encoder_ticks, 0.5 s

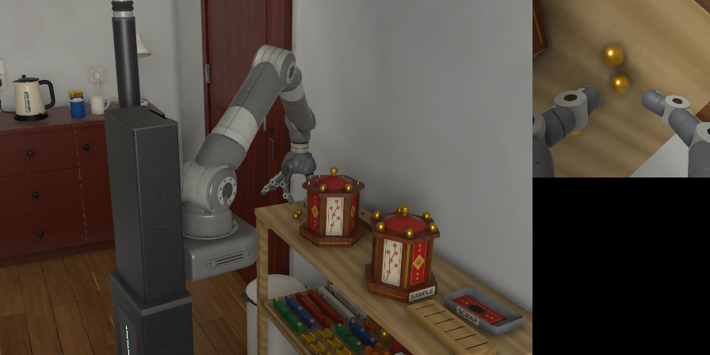R joints -24 46 15 85 -30 59 -84, 574 357 53, 0 0 -100, -39 92 0, 40, tips 0 -32 175, 30 125 157, 0 31 178, -30 125 157. Torso joints 746. Base. Camera -559 -1283 826, 49 81 -33, 85 -52 0
1771,2574,2220,3020,1710,2716,1088,40,0,-32,175,30,125,157,0,31,178,-30,125,157,746,0,0,2048

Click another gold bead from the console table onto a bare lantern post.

1769,2601,2217,3022,1710,2684,1103,21,0,-23,176,30,125,157,0,20,178,-30,125,157,746,0,0,2048
